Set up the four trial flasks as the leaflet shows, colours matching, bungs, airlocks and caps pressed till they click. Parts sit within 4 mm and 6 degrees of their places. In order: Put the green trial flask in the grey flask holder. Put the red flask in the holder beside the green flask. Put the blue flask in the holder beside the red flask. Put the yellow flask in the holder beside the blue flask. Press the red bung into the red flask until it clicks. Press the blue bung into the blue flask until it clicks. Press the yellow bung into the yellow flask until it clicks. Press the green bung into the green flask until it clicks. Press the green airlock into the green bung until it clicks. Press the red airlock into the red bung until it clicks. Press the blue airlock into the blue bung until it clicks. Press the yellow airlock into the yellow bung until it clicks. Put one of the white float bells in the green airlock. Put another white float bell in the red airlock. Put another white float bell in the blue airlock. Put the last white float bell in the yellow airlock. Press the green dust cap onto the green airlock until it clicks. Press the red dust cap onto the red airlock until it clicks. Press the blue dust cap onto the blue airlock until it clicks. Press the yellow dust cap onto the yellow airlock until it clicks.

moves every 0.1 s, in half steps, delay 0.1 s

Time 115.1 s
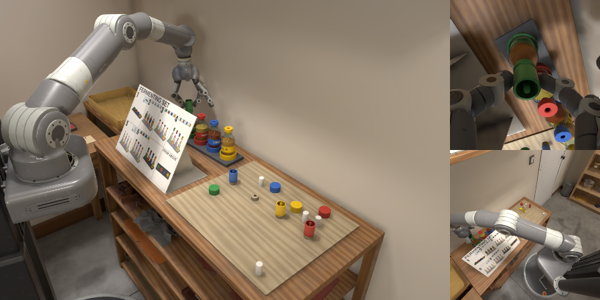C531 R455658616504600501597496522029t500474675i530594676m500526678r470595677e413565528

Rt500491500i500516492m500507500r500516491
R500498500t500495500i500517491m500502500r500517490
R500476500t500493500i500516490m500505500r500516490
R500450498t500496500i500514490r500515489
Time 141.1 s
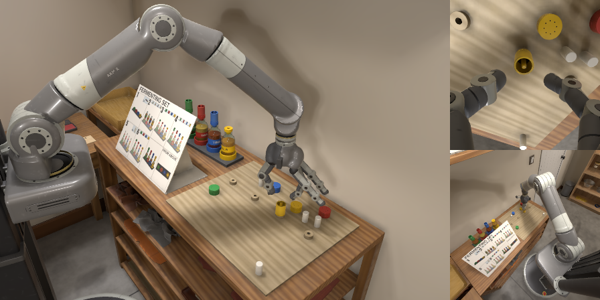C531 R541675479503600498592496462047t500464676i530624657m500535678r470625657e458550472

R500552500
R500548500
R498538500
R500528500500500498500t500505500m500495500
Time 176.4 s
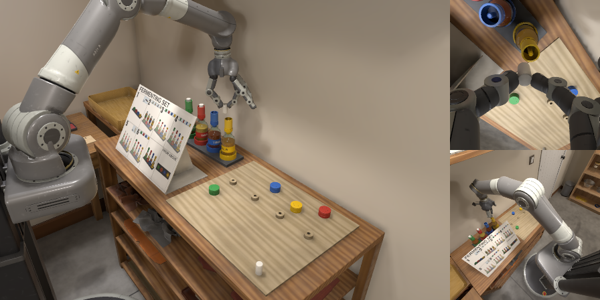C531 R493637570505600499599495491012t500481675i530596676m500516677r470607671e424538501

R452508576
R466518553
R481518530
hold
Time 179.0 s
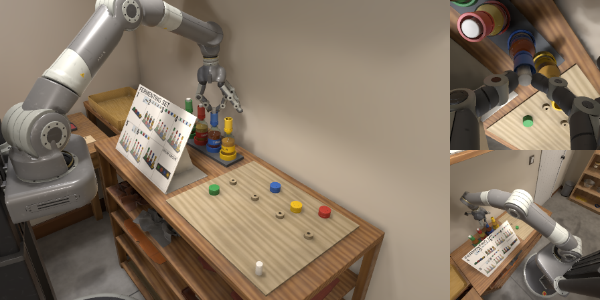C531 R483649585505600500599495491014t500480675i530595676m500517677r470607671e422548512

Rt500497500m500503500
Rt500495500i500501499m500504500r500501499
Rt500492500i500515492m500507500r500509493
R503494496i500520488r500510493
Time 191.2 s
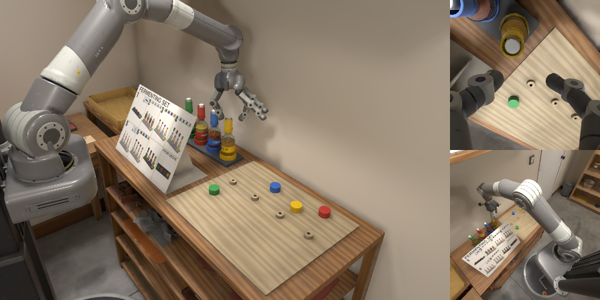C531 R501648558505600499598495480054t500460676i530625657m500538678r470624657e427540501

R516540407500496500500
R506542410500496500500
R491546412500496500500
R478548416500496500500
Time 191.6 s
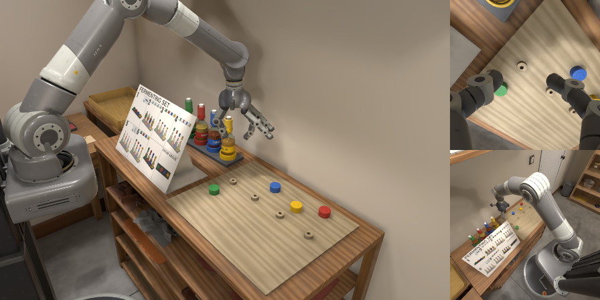C531 R505657537504600500599496484055t500460676i530625657m500538678r470624657e430536493

R461550423498496502500
R445550433
R438550442500498500500
R439550448500498500500
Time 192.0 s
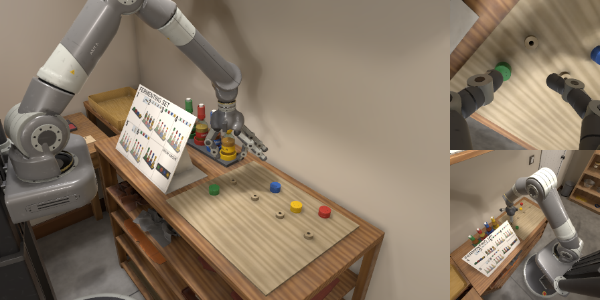C531 R497669520504600499599496486055t500460676i530625657m500538678r470624657e430532488

R453546463
R471538477
R487522490
hold
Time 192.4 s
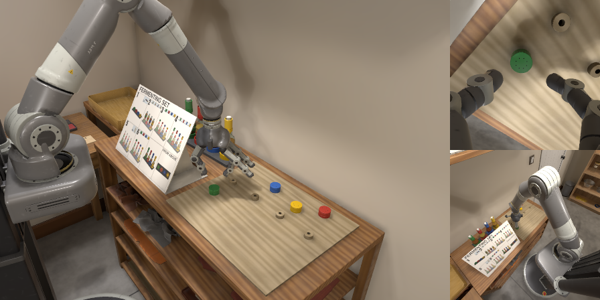C531 R486679512504600500599496487055t500460676i530625657m500538678r470624657e430531486

hold
hold
R500522500
R498544500
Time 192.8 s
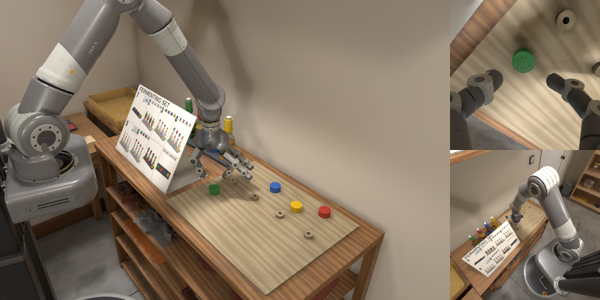C531 R486680511504600500599496487055t500460676i530625657m500538678r470625657e430531486

R500550500
R500546500
R500538500
R500530500t500504500m500496500
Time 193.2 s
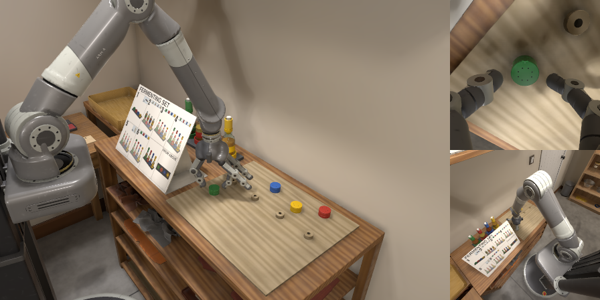C531 R486691511503600499599497487055t500460676i530625657m500538678r470624657e435537490

R500518500t500512500m500488500
R500510500t500512500
Rt500512500m500489500
Rt500508498i500499501m500488497r500498502
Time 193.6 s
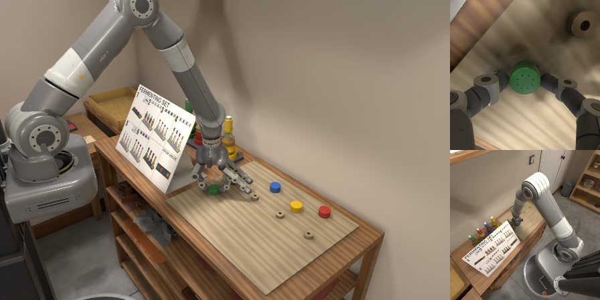C531 R486695511503600499599496487036t500469676i530625657m500528678r470624657e438540491

Rt500519493i500496504m500470488r500493506
Rt500530487i500492507m500454476
Rt500529487i500491507m500456477r500492506
Rt500530487i500492506m500455477r500492506
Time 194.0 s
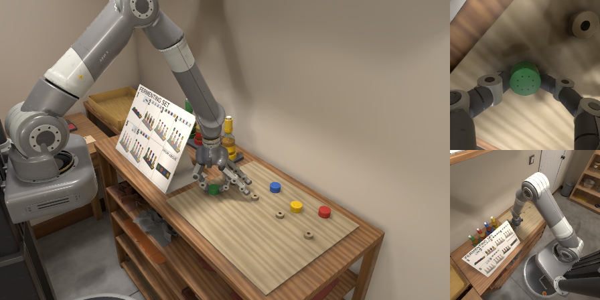C531 R486695511504600499599496487029t500473675i530619662m500525677r470619662e438540491

R500496500t500528488i500492506m500457478r500492506
R500472500i500492505r500492505
R500446500i500492505r500492505
R504420503t500527489i500494504r500492505
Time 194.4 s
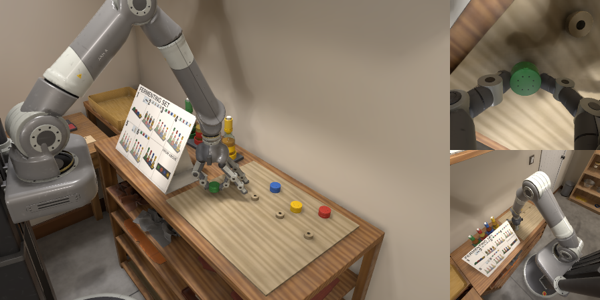C531 R486691511504600500599496487029t500473675i530609669m500525677r470609669e437539490

R511404508i500493504r500492505
R522398517m500457479r500492504
R533402525500498502500
R547416537500496502500i500497501r500496502
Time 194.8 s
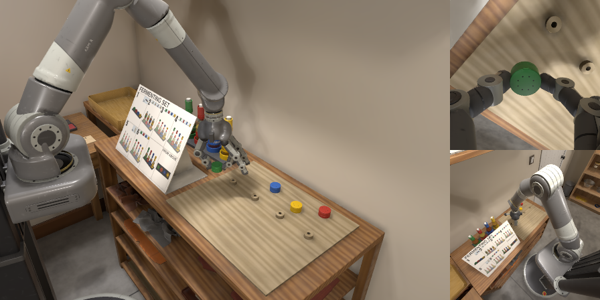C531 R489669514504600500599496487029t500473675i530601674m500525677r470599674e427528485

R557430551498496500500i500497501m500458479r500496501
R548444570498496500500
R530454585500494502500i500496502r500498501
R504462594500492500500
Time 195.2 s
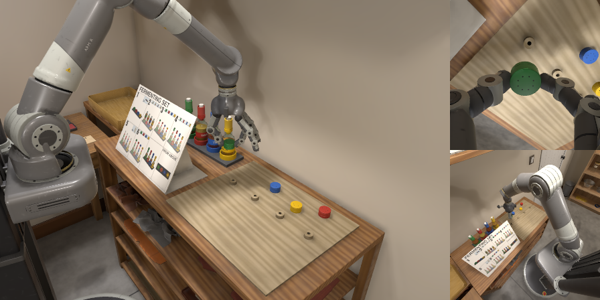C531 R499654527504600500600496491029t500473675i530598675m500525677r470594676e426529486

R481468598500492500500
R465472600500494500500
R459478597500494498500
R456480592500492498500
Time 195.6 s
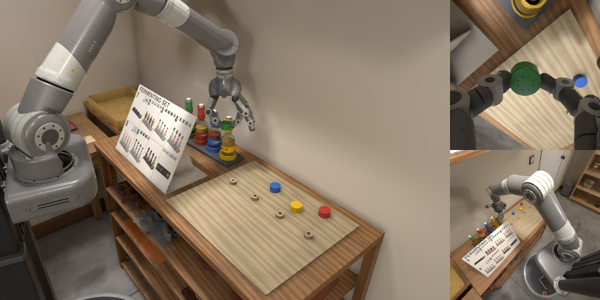C531 R495647549503600499600497496029t500473675i530595676m500525677r470595676e425532493

R452480592500490500500
R448482591502492500500
R448484591502492500500
R446484589500492500500
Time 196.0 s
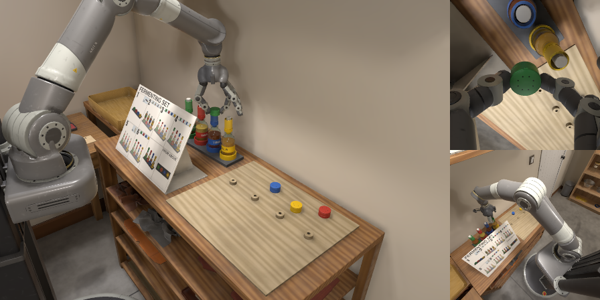C531 R483643569504600500600496502029t500473675i530595677m500525677r470595676e420536501

R444484589500492500500
R442486588500494500500
R444484589502494500500
R444484589502494500500
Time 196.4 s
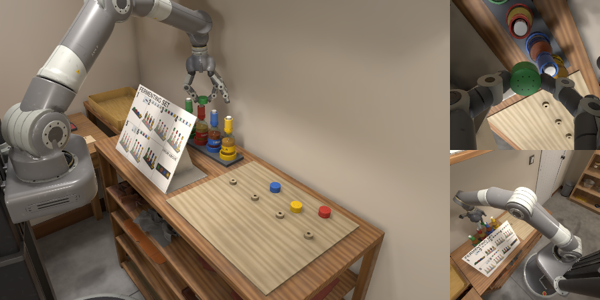C531 R471640590504600500600496508029t500473675i530595677m500525677r470595676e416542510

R444488589500494500500
R446500589500494500500
R449512583
R465528557
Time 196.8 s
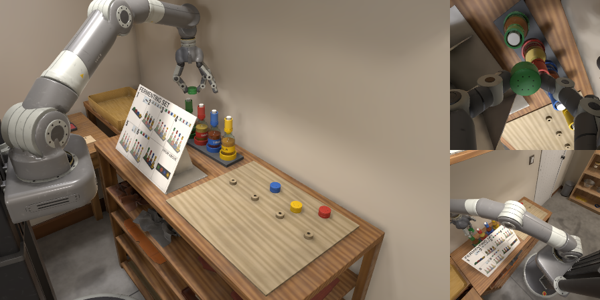C531 R459638610504600500599496512029t500473675i530595677m500525677r470595676e413553521

R481536530
R494524511
R500506502
hold
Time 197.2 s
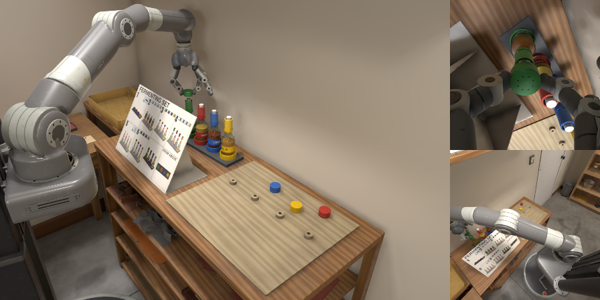C531 R455644616504600500599496512029t500473675i530595677m500525677r470595676e412563527

R500498498502500500500
hold
hold
R500500500
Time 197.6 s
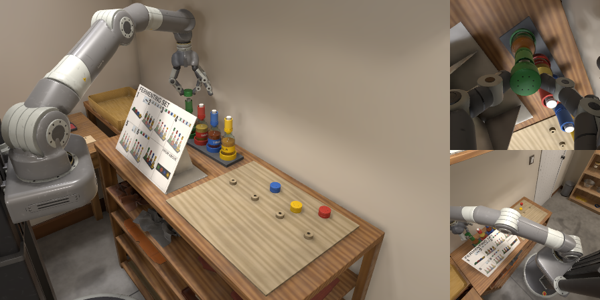C531 R455644616503600501599496512029t500473675i530595677m500525677r470595676e412562526

R500504500
R500510500
R500512498
R502510498
R502510500
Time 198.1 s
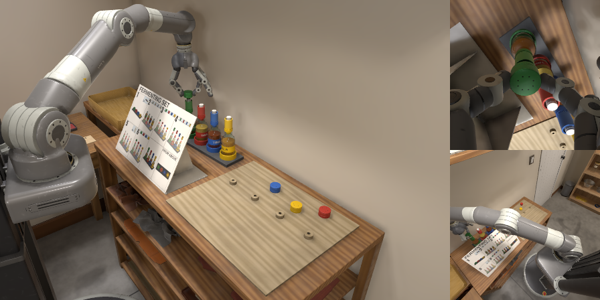C531 R454646616503600500599497512029t500473675i530595677m500525677r470595676e412562526

R500510500
R500510500
R500510500
R500512498
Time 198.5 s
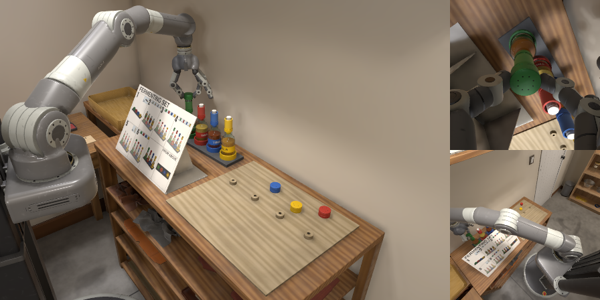C531 R455648616503600501599496512029t500473675i530595677m500525677r470595676e412563527

R500510498
R500510500
R500510500
R500510500
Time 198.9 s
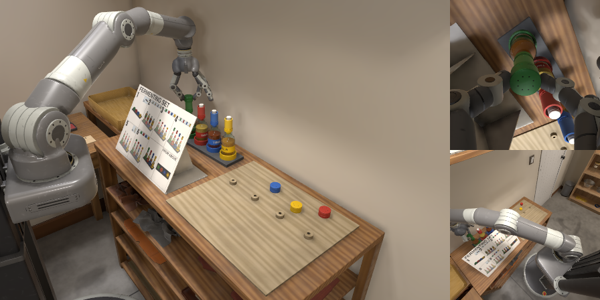C531 R455651616503600501599496512029t500473675i530595677m500525677r470595676e412563527

R500510500
R500512498
R500518500
R500522500m500457478
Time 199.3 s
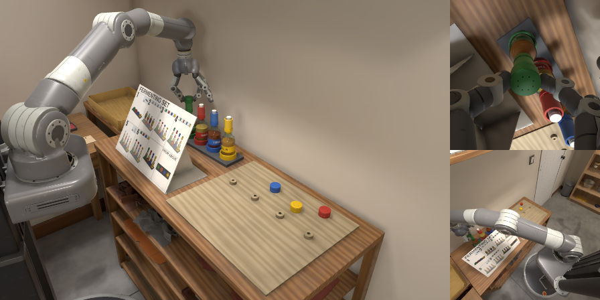C531 R455652616504600501599496512029t500473675i530595677m500525677r470595676e412564527

R500500500500500500500
R500500500t500528488
hold
hold
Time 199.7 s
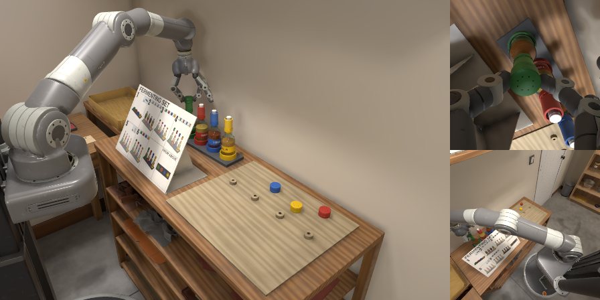C531 R455652616504600501599496512029t500473675i530595677m500525677r470595676e412563527

hold
hold
R500500500498498502500t500525490m500462482
Rt500511497m500483495
R500500500500498500500t500499500m500500501
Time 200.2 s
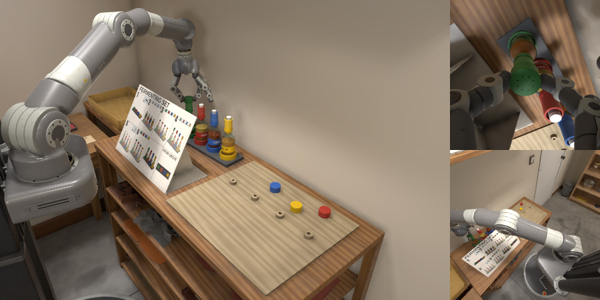C531 R455652616504600500599496513029t500473675i530595677m500525677r470595676e412564527

Rt500498500m500501500
Rt500497500m500502500
Rt500497499m500503499
Rt500491500i500512493m500509500r500512494
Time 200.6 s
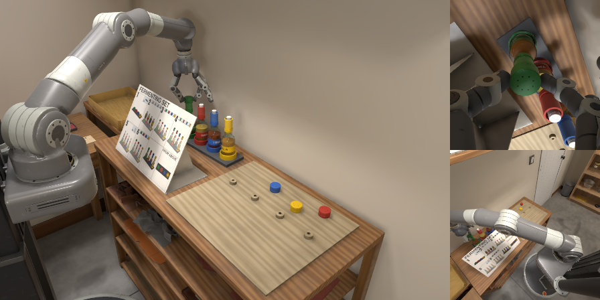C531 R455652616504600500599496514034t500470675i530595677m500528678r470595676e412564527

Rt500491500i500517491m500509500r500517491
Rt500493501i500523485r500517490
R500494500t500496501i500517488r500515489
R500472500i500512490r500513490
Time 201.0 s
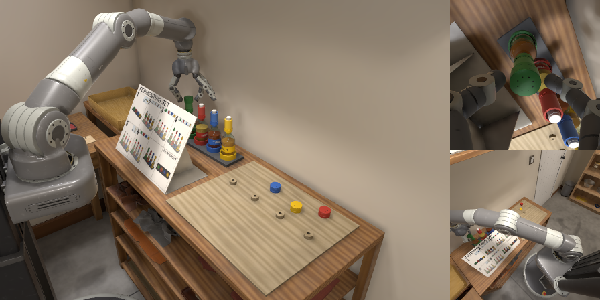C531 R455652616504600500599496514051t500462675i530611668m500536678r470609669e412564527

R503452492i500507494m500501500r500511491
R520450465500494500500t500499500i500504496
R538464433498488500500i500503498
R551480417498482500500r500502499
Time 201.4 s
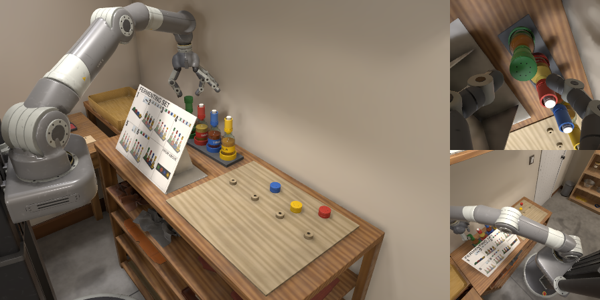C531 R456644613504600501599496516054t500461676i530623658m500537678r470623658e412558524

R554494411498478500500
R552498411496474501500
R552498411496472499500
R554500409496472499500
